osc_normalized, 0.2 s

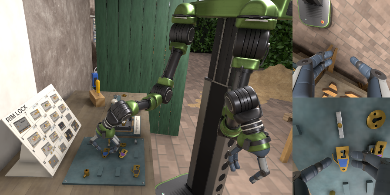R 624 -30 14, 2 -1 -100, -86 50 -3, 42, tips 0 -30 129, 12 29 130, -12 29 130. L 325 469 182, 0 0 -100, -5 100 0, 43, tips 0 31 145, 12 -29 146, -12 -30 146. Base. Camera 859 735 616, -47 -80 -37, -87 48 6

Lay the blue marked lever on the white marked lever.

[0.003, 0.004, -0.023, 0.000, 0.000, 0.000, 0.34, 0.000, 0.000, 0.000, 0.000, 0.000, 0.000, 0.000, 0.000, 0.000, 0.000, 0.000, 0.000, 0.000, 0.000, 0.000, 0.32, 0.000, 0.000, 0.000, 0.000, 0.000, 0.000, 0.000, 0.000, 0.000, 0.000, 0.000, 0.000]
